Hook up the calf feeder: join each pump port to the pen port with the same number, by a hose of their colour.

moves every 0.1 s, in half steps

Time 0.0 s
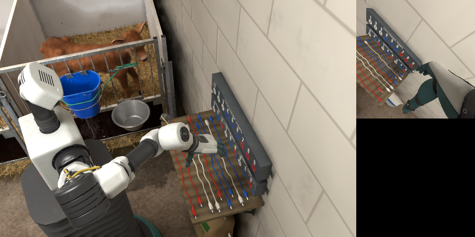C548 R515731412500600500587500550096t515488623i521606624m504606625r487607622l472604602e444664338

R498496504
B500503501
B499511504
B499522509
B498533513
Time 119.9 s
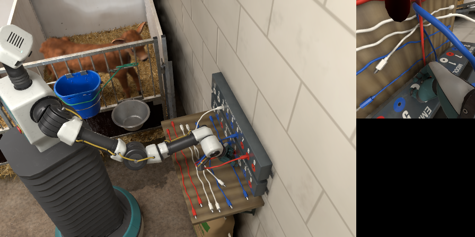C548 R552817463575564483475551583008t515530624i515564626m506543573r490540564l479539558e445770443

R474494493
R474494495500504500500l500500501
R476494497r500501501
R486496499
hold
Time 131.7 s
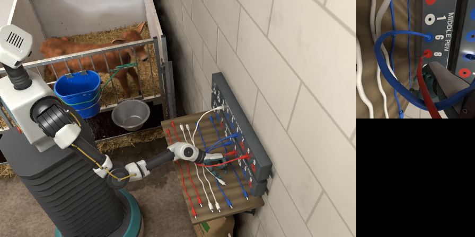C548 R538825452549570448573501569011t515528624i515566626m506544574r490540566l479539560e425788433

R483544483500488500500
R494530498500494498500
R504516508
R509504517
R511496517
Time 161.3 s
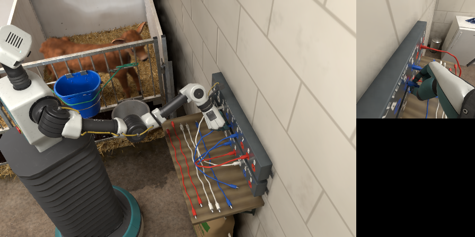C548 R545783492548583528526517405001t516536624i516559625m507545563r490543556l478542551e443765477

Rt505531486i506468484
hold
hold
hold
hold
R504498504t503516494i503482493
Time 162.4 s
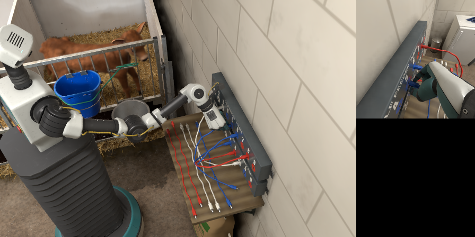C548 R545784492551581529526518405007t515532624i516564626m507545563r490543556l478542551e442767476

R462504490505502478500i500499500m500500502r500499502l500499501
R465502488507504478500t500499500i500499500m500499505r500498504l500499504
R478502493505502484500m500499504r500499503l500499503
Rm499499507r500499506l501499505
R498496502m499500504l500500503
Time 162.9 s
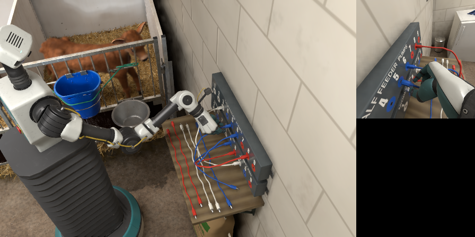C548 R540785490562572531527518405007t515531624i516563626m507543568r490541560l478540555e435778471

Rt500503501i500495500m500500506r500499506l501499505
hold
Rt500504500
Rt500504499i501495499
Rt499502500i500499500
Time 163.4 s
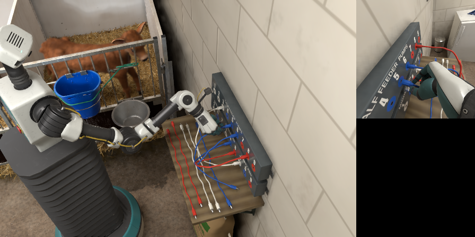C548 R540785490562572531527518405001t515534625i516558626m507543574r490540566l479539560e435778471

R502496500
R504496502t500499500i501496500
R506494504
R506494504t501504499i501496499
R508492508t501514496i501489495m500500498r500500498l500500498
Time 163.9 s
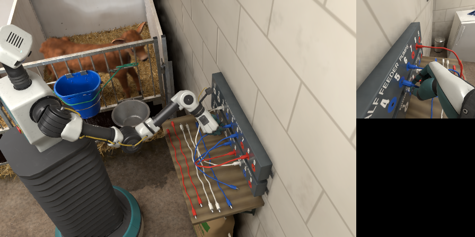C548 R541785490562572530526517405001t515534624i516556626m507543574r490540566l479539560e436777471

R509490511t502522492i503481491m500500497r500500497
R513492513t504525490i505476489m500500497r500500497l501500497
R517494515m500500497r500500497
R519494517m500500497r500500497l501501497
R521494517m500500497r500500497
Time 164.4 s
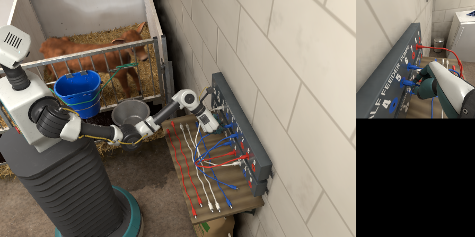C548 R541784491562573529525517405000t514539623i516557626m507543570r490540562l479539556e437775473

R523496519m500500497r500500497l500500498
R521496517m500500497r500500497l500500498
R519494517
Rm500500497r500501498l500501498
hold
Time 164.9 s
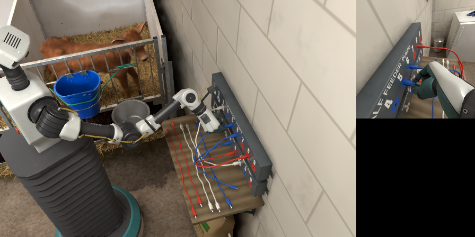C548 R542784491561573529525517405000t514539623i516557626m507544565r491541558l479540552e438774474

hold
R513496513t503519492i504478490
R508496508t502507497i502489495m500500502r499500503l500500503
R504496504t501494500i500503499m500500507r500499504l501499507
R498492500t501490501i499507500m500500506r500499507l500499506
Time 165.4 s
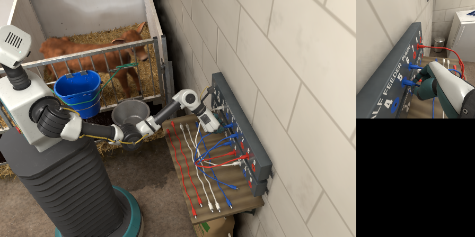C548 R542784491562573530526517405000t514538623i516559625m507543567r490540560l479540555e437775473

R486474493t501489501i499507500l500500503
R477458489t501492501i499505500m499500502r500501503l500500502
R479462489t500498500i500502500m499500502r500500502
R486480493m500500502r500500501
Rt500501500i500499500m500500502
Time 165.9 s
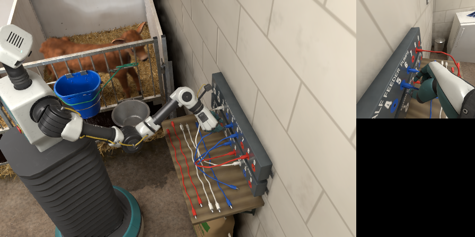C548 R540779489562572531527518405011t515528624i515566625m506544573r490540566l479540559e437776471

Rm500500502
hold
R496496500 B501500500
R488494497 B503499500
R482496495 B506497500
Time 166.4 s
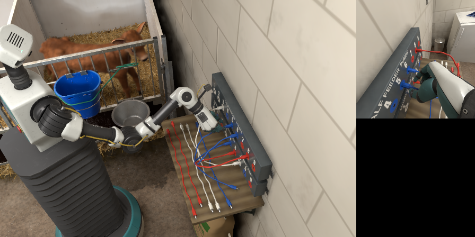C548 R539779489562572531527517405011t515528624i515565625m506543574r490540566l479540559e437777471

R478498495 B509496500
R476498493 B512495500
R474498493 B513495500
R472496495 B512495500
R474496495 B510496500
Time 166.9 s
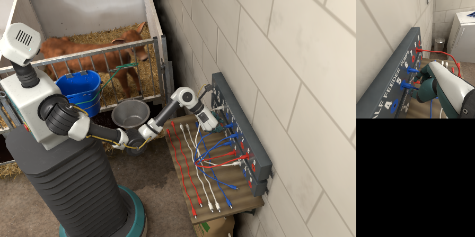C548 R540779489562572531527517405011t515528624i515565625m506543574r490540566l479540559e440781470

R476494495 B508496500
R484494495 B505498500
hold
hold
hold
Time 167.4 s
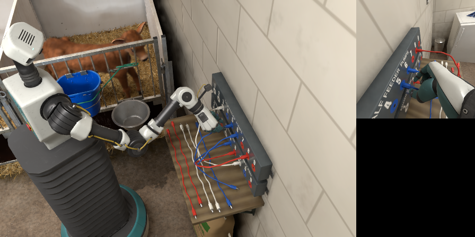C548 R539779489562572531527517405011t515528624i515565625m506543574r490540566l479540559e441782469

hold
R498498502
hold
hold
hold
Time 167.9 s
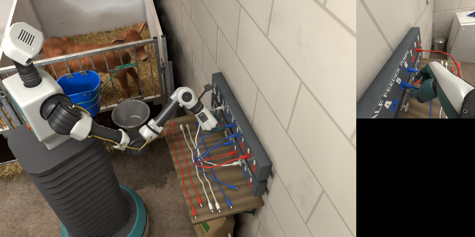C548 R540779489562572531527517405011t515528624i515565625m506543574r490540566l479540559e441782469

R490480495498494502500
R484462493494488504500
R481450489490480505500
R479450485486474505500
R481458479482468507500
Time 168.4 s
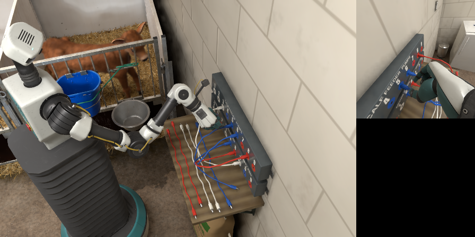C548 R536770487554577534540511409011t515528624i515565625m506543574r490540566l479540559e443781466

R485468475480466507500
R489478471480466507500
R490484469478466507500
R492490468478466507500
R492492466478466507500
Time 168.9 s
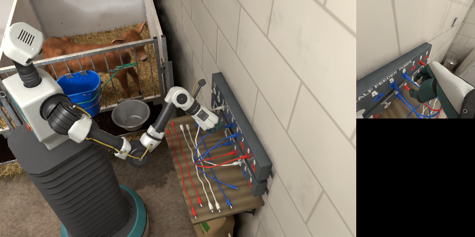C548 R533767479539586532565499424011t515529624i515565625m506543574r490540566l479540559e446780454

R494494466476468507500
R494494466476468507500
R494496466476468505500
R494498466476468505500
R496498468476468507500
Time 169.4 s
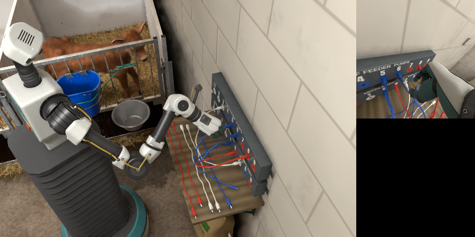C548 R532767470526594522584489447011t515529624i515565625m506543574r490540566l479540559e447776437

R496500468476468507500
R496500468474470507500
R496502468474470507500
R498504470474470509500
R500508470474470509500
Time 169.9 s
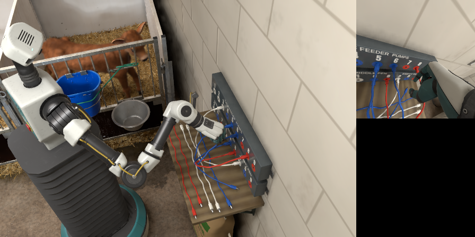C548 R531769461516599505596486474011t515529624i515565625m506543574r490540566l479540559e447768421

R500512470474472509500
R500516470474472507500
R501520472474470507500
R503526476474470509500
R503532480474470509500
